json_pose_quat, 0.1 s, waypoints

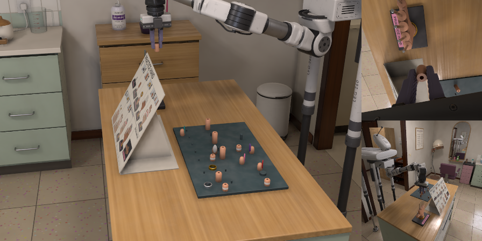R 786 -243 271, -1 1 -100, -100 7 1, 18. Base. Camera 1308 1527 825, -30 -85 -43, -94 33 0
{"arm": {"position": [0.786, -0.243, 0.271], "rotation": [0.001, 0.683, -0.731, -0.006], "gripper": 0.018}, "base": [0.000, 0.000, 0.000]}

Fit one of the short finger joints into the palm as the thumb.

{"arm": {"position": [0.790, -0.281, 0.270], "rotation": [-0.001, 0.674, -0.739, -0.002], "gripper": 0.000}}
